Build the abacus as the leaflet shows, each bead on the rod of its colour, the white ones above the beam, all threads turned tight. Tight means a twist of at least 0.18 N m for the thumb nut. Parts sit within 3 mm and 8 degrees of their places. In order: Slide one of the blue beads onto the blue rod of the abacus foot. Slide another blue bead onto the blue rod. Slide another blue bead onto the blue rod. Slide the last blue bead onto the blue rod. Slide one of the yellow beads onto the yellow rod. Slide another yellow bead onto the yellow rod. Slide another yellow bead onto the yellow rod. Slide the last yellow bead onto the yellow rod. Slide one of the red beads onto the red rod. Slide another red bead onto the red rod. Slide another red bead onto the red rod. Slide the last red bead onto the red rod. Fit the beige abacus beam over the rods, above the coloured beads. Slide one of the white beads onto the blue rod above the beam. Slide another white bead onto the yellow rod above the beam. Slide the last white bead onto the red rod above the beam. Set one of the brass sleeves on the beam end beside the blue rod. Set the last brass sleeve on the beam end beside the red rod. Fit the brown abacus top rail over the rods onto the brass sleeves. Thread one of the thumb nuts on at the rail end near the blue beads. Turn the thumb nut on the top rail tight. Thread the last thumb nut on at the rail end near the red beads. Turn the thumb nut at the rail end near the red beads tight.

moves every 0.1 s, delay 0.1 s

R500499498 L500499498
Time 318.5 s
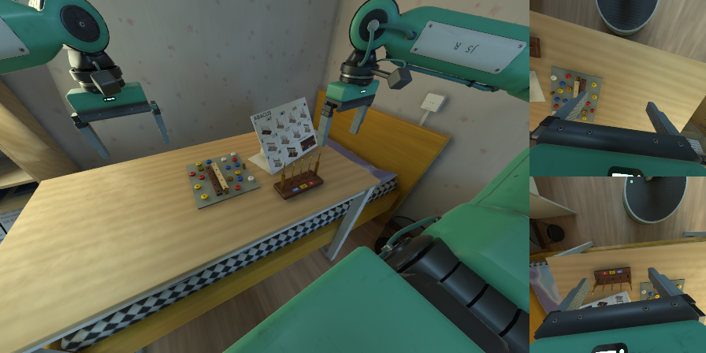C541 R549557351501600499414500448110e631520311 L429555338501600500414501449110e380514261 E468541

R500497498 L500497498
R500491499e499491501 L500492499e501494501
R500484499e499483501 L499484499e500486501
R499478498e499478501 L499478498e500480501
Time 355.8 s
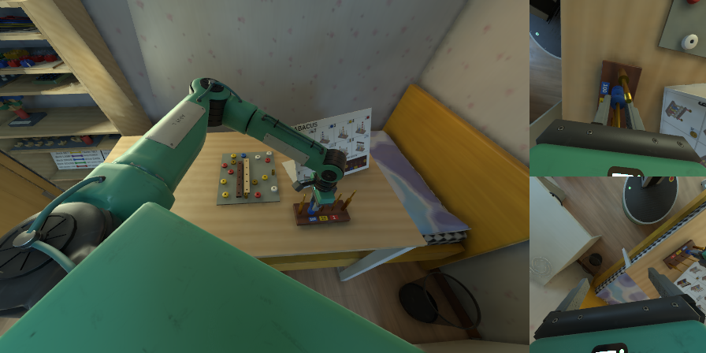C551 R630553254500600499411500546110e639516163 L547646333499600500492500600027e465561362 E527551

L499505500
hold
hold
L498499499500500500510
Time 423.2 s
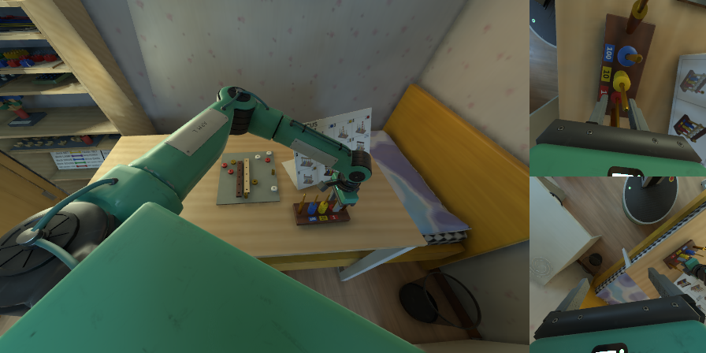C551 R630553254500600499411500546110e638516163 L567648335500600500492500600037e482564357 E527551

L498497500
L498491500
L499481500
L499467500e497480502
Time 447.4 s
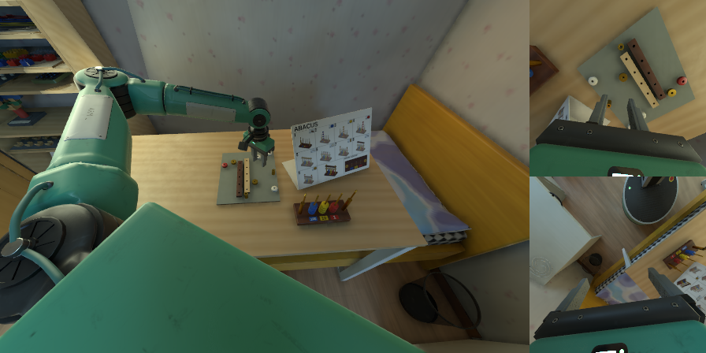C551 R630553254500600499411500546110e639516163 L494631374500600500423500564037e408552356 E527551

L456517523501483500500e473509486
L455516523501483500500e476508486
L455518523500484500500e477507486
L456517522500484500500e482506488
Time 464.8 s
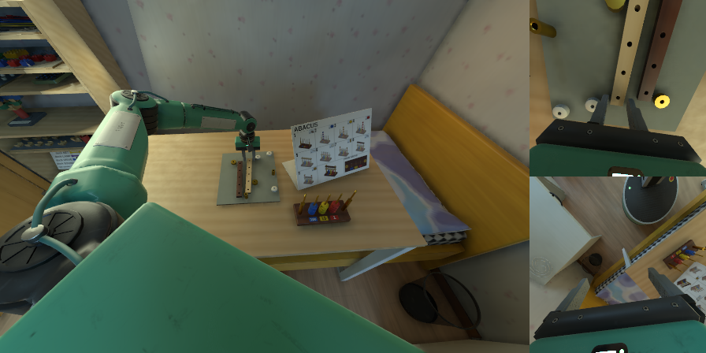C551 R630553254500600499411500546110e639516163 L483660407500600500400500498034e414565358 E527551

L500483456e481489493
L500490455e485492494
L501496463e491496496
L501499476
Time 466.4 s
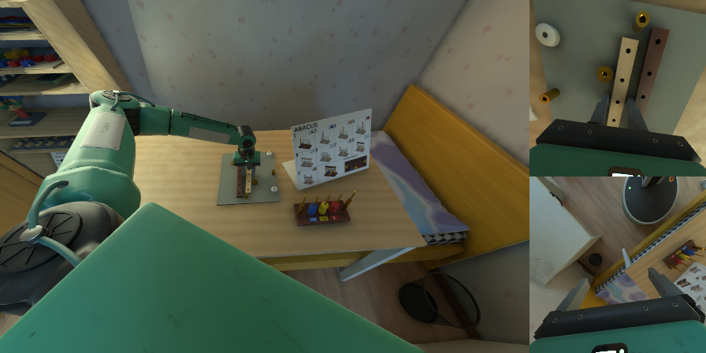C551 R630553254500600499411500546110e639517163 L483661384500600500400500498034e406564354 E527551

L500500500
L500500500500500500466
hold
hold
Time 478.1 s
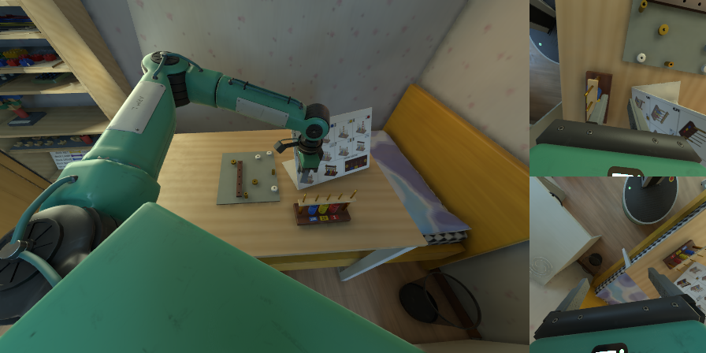C551 R630552254500600499411500546110e639516163 L531621349500600500497500600037e442547363 E527551

L463537505500503500500
L464537509500502501500e472517496
L470536514500502501500e480513496
L480535518500502500500
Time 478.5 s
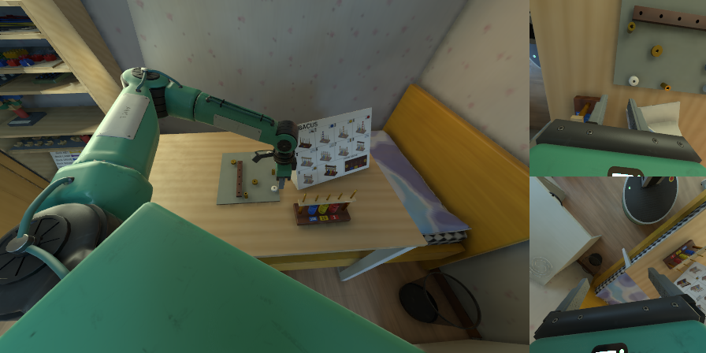C551 R630553254500600499411500546110e639516163 L515637352500600500501500600037e427556362 E527551

L492529520
L503521518500501500500
L506514512
L505508507
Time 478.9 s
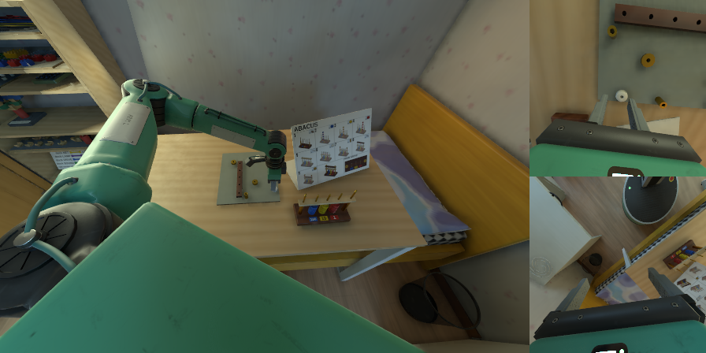C551 R630553254500600499411500546110e639516163 L511651361500600499503501600037e425561361 E527551

L502502503
hold
hold
hold
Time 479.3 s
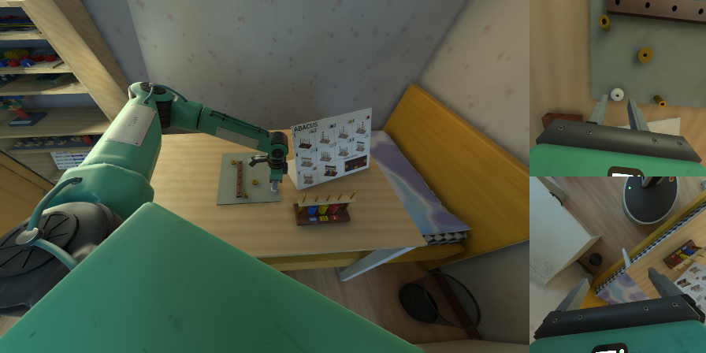C551 R630553254500600499411500546110e639516163 L512653363500600500503500600037e427563362 E527551

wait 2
L499505499
L500511499
L500515499
L499516499
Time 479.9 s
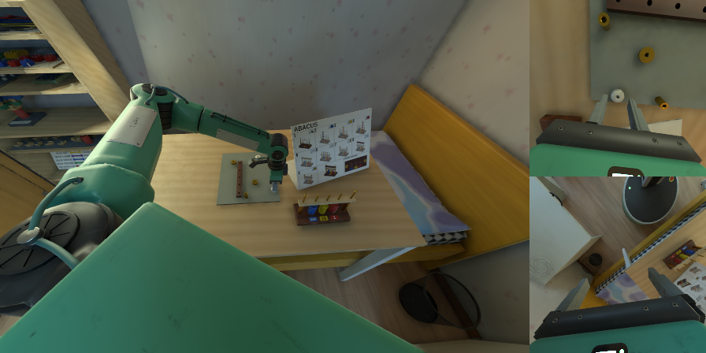C551 R630553254500600499411500546110e639516163 L512655363500600499503501600037e427564362 E527551

L499513499
L499508499
L499504500
hold
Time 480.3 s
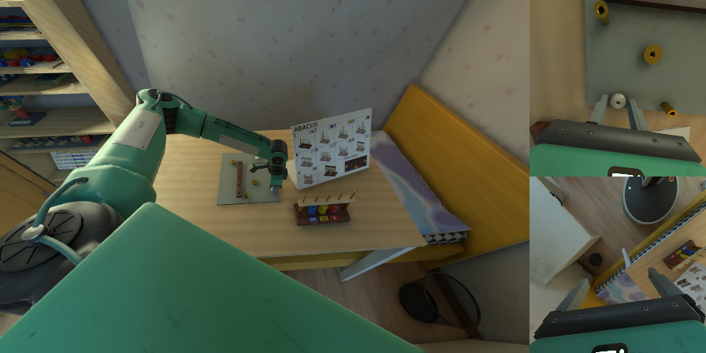C551 R630553254500600499411500546110e639516163 L512661363500600500503500600037e428567361 E527551

L499500499
L499500499500500500463
Le502496501
hold
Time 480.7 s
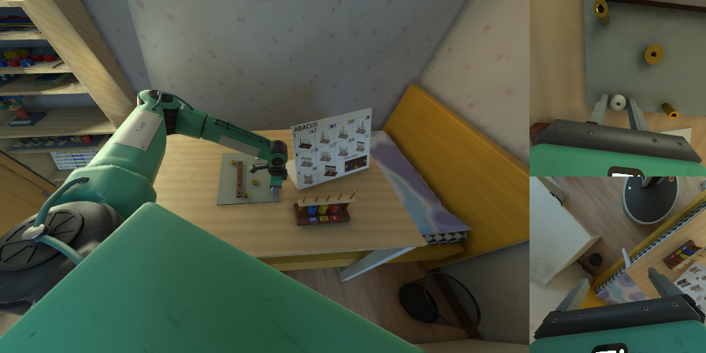C551 R630553254500600499411500546110e639516163 L512662363500600500503500600036e429568361 E527551

hold
hold
hold
L499492500
L499483500
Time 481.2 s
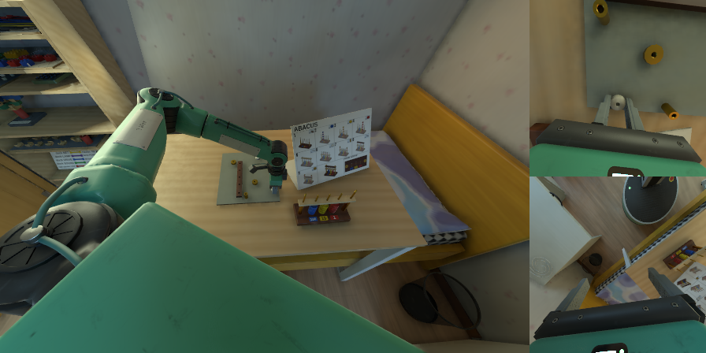C551 R630553254500600499411500546110e639516163 L512662363500600500503501600026e429566362 E527551

L501470498
L503460496
L507455493500499500500
Re500498502 L512455488500497500500e507478502
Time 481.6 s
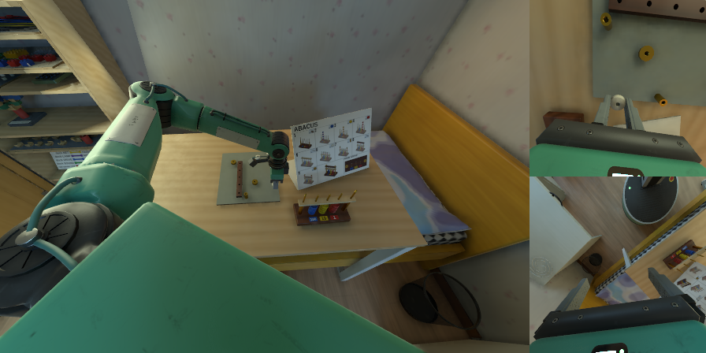C551 R630553254500600499411500546110e639516163 L513650362500600500503500600026e427561362 E527551

L518458484500497500500
L523461480500497500500
L526465477500497500500
L529468475500497500500
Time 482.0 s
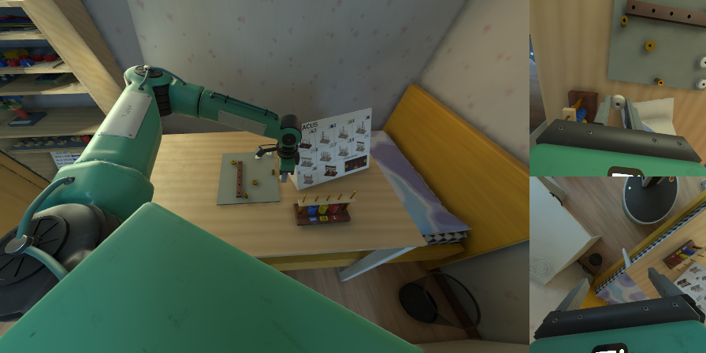C551 R630553254500600499411500546110e639516163 L521631355500600500499500600026e432552363 E527551

L532475472500497500500e537485502
L533481471
L532488472500498500500
L529495474
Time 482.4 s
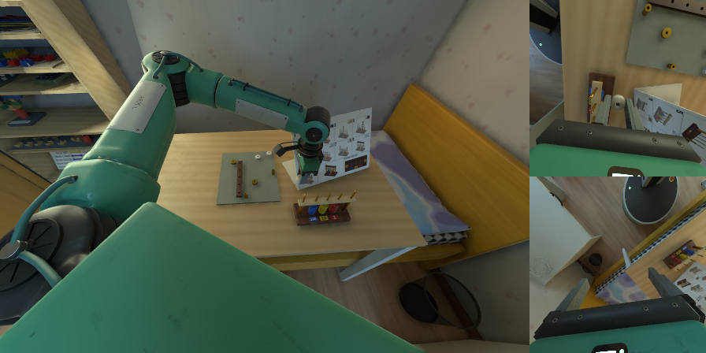C551 R630553254500600499411500546110e639516163 L535620344500600500495500600026e447546363 E527551

L523503479500499499500
L516508485500499499500
L509508491
L504506495
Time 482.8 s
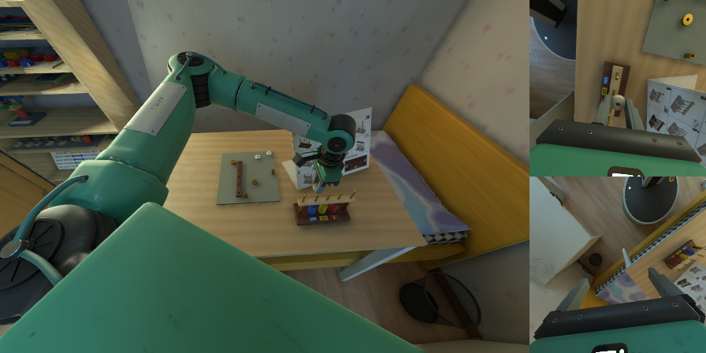C551 R630553254500600499411500546110e638516163 L546620334500600500493500600026e459547363 E527551

L500503498
L499501499
hold
hold
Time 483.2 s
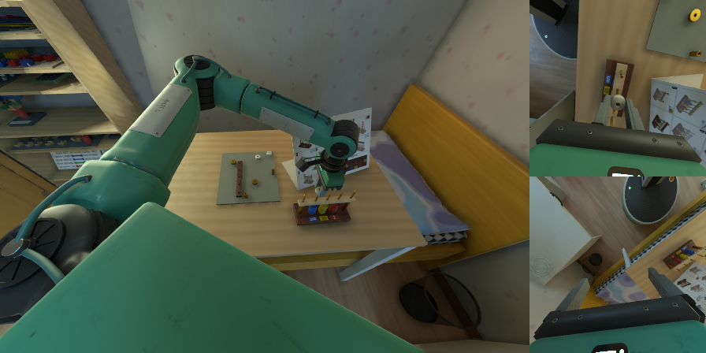C551 R630553254500600499411500546110e639516163 L547622333500600500492500600026e461548362 E527551

L499504499
L499509499e503503500
L499511500e503504500
L500510500e503506500
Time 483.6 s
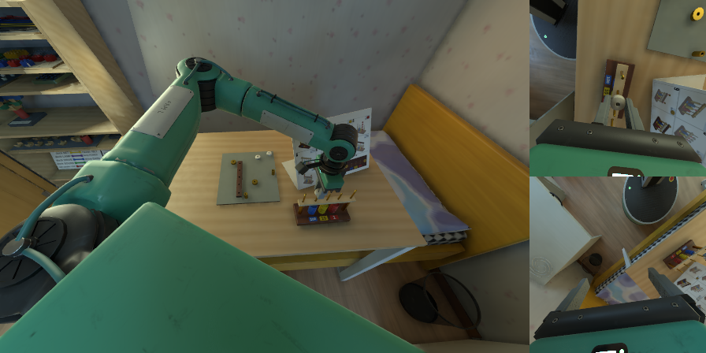C551 R630553254500600499411500546110e639516163 L547626333500600500492500600026e462550362 E527551

L499510499e502505500
L499510499e502505500
L499515499
L498520500
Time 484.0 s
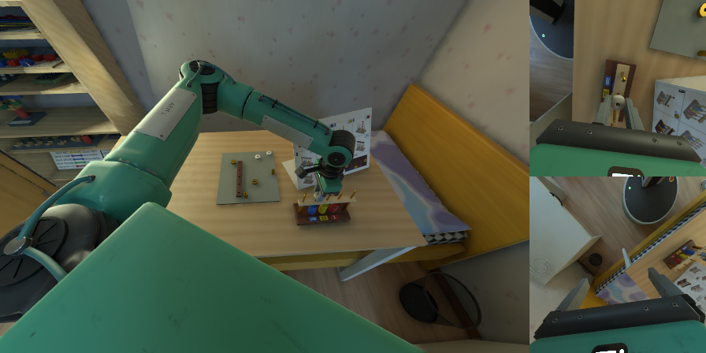C551 R630552254500600499411500546110e639516163 L547630333500600500492500600025e463551362 E527551

L498517500
L499509499
L499503499
hold
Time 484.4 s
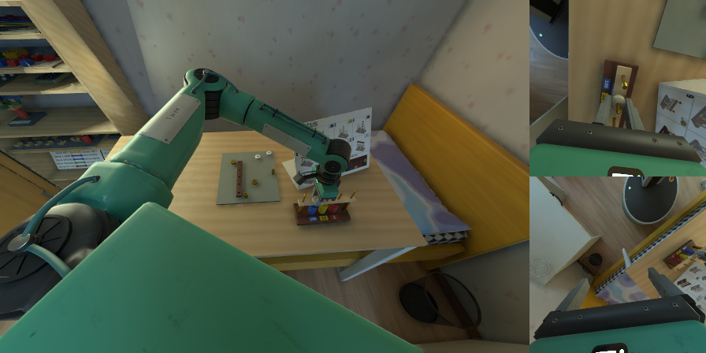C551 R630552254500600499411500546110e638516163 L547636333500600500492500600025e464555362 E527551

hold
hold
L499500500500500500512
hold
hold
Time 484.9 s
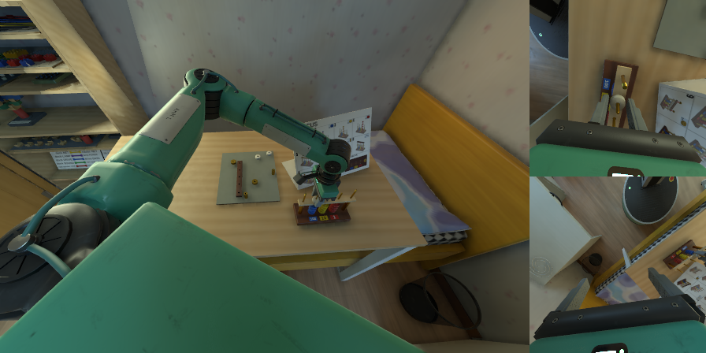C551 R630552254500600499411500546110e638516163 L547636333500600500492500600037e464555362 E527551

hold
L498494499
L498486499
L498473501
